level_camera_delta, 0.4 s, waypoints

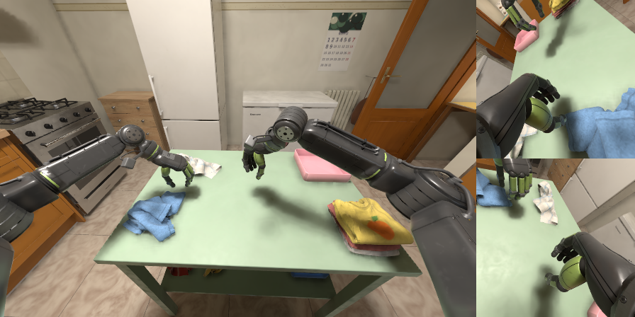R 53 352 410, 1 100 -7, -55 6 83, 35, tips 15 22 124, 21 72 125, 4 72 126, -12 72 122, -28 74 110. L -216 421 425, 0 100 -1, -98 0 -18, 34, tips 15 -22 124, 21 -71 125, 4 -71 125, -12 -72 122, -27 -74 109. Base. Camera 1307, 0 58 81, 100 0 0

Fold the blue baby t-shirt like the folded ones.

R500500500500500500501t500500500i500500500m500500500r500500500l500500500 L480568508501528500501t500500500i500499500m500500500r500500500l500500500
